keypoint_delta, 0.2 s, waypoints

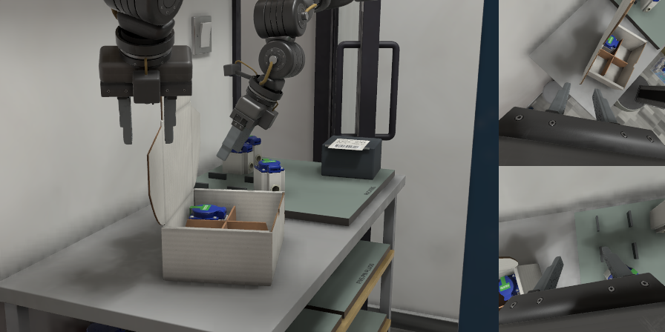R -37 300 1344, -48 87 15, 31 1 95, 74. L -134 178 899, -7 90 43, 99 1 14, 42. Base. Camera 424, 0 24 97, 100 0 0

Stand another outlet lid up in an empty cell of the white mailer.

R506497551497500507506500504 L500500500 B500500500
